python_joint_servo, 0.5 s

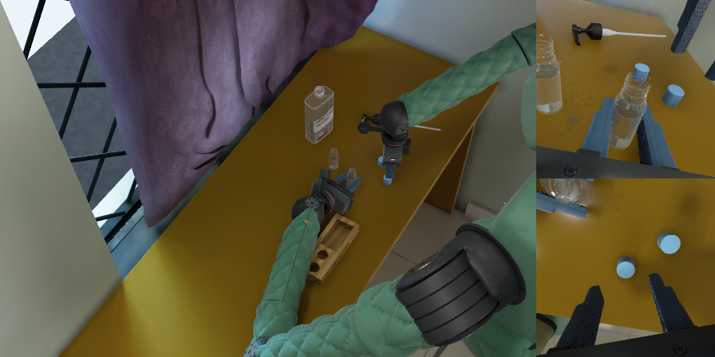R joints 67 44 -106 106 63 -66 -154, 637 -178 77, 0 0 -100, 71 -70 0, 48. L joints 26 27 -62 85 -69 26 -82, 689 -89 32, 22 -92 -31, -97 -24 0, 24. Torso joints 880. Base. Camera -254 763 1860, 49 -30 -82, -58 -81 -5
right.servo_j([1.176, 0.763, -1.847, 1.858, 1.094, -1.146, -2.690])
right.gripper.move(0.048)
left.servo_j([0.457, 0.463, -1.074, 1.477, -1.205, 0.461, -1.437])
left.gripper.move(0.024)
torso.move(0.880)
base.move(0.000, 0.000, 0.000)

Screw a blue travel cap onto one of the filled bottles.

right.servo_j([1.174, 0.760, -1.846, 1.856, 1.094, -1.146, -2.687])
left.gripper.move(0.000)
